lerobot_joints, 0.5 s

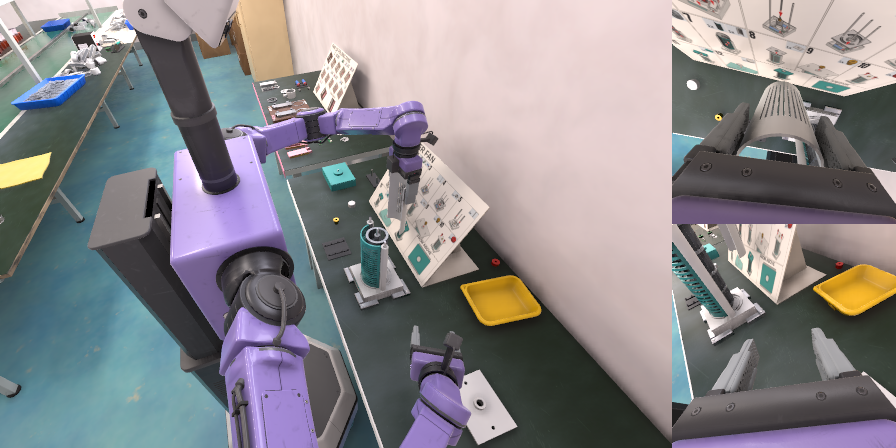R joints 58 100 83 127 160 26 -118, 390 -255 111, 47 75 -47, 85 -53 0, 68. L joints 77 34 113 100 30 137 12, 493 114 230, -1 0 -100, 2 -100 0, 83. Torso joints 726. Base. Camera 113 -530 812, 19 70 -69, 94 -33 -7
{"right_j1.pos": 57.8, "right_j2.pos": 100.4, "right_j3.pos": 83.3, "right_j4.pos": 127.2, "right_j5.pos": 160.2, "right_j6.pos": 26.1, "right_j7.pos": -117.5, "right_grip.pos": 72, "left_j1.pos": 77.0, "left_j2.pos": 33.9, "left_j3.pos": 112.9, "left_j4.pos": 99.9, "left_j5.pos": 30.4, "left_j6.pos": 137.0, "left_j7.pos": 12.1, "left_grip.pos": 89, "t1.pos": 726.3, "forward.pos": 0.0, "left.pos": 0.0, "turn_left.pos": 0.0}

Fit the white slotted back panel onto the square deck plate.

{"right_j1.pos": 57.9, "right_j2.pos": 100.4, "right_j3.pos": 83.3, "right_j4.pos": 127.2, "right_j5.pos": 160.3, "right_j6.pos": 26.3, "right_j7.pos": -117.7, "right_grip.pos": 72, "left_j1.pos": 71.3, "left_j2.pos": 20.4, "left_j3.pos": 109.8, "left_j4.pos": 103.9, "left_j5.pos": 25.1, "left_j6.pos": 135.4, "left_j7.pos": 26.7, "left_grip.pos": 84, "t1.pos": 726.4, "forward.pos": 0.0, "left.pos": 0.0, "turn_left.pos": 0.0}
